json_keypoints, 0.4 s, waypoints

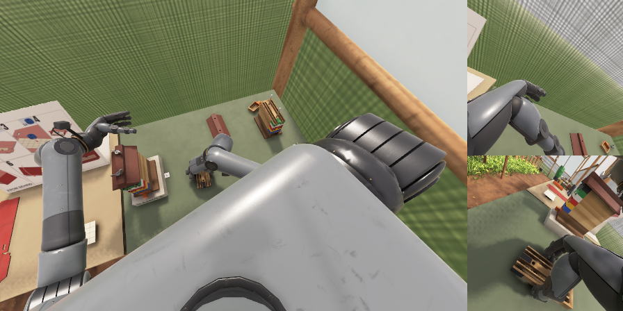R 359 -41 18, 0 0 -100, 37 93 0, 55, tips 17 11 123, 27 83 125, 6 83 124, -13 40 67. L 616 88 212, -9 -91 -39, -97 -2 25, 96, tips 17 13 122, 29 -106 123, 6 -107 125, -18 -107 121. Base. Camera 100 -34 692, 35 -24 -91, -57 -83 0
{"right": {"points": [359.0, -41.1, 137.9, 345.4, -75.9, 17.8, 373.3, -5.8, 18.0], "thumb": [16.8, 10.9, 123.5], "index": [26.8, 82.7, 124.7], "middle": [5.6, 82.9, 124.5], "ring": [-13.1, 40.1, 66.9]}, "left": {"points": [626.2, 197.7, 258.9, 559.9, 86.8, 226.2, 672.1, 89.0, 196.9], "thumb": [16.8, 12.6, 122.0], "index": [29.1, -106.0, 123.5], "middle": [5.6, -106.9, 124.6], "ring": [-18.0, -107.0, 121.0]}, "base": [0.0, 0.0, 0.000]}

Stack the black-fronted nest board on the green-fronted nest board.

{"right": {"points": [359.0, -41.1, 137.5, 348.5, -68.3, 17.4, 370.2, -13.7, 17.6], "thumb": [17.6, 24.9, 122.5], "index": [26.7, 77.3, 124.7], "middle": [5.6, 78.0, 123.5], "ring": [-13.1, 40.1, 64.4]}, "left": {"points": [626.3, 197.5, 258.8, 559.9, 86.7, 226.1, 672.1, 88.8, 196.7]}}
